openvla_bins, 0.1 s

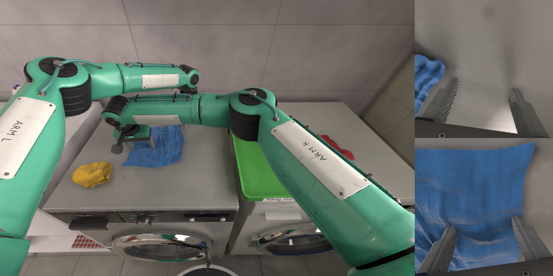R -257 30 661, -1 52 86, -100 5 -5, 69. L -73 -81 766, 1 71 71, 76 -46 45, 64. Base. Head 0 45. Camera 509, 0 -70 -71

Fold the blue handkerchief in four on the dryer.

130 123 118 126 129 128 149 123 122 119 128 133 132 116 128 128 128 128 128
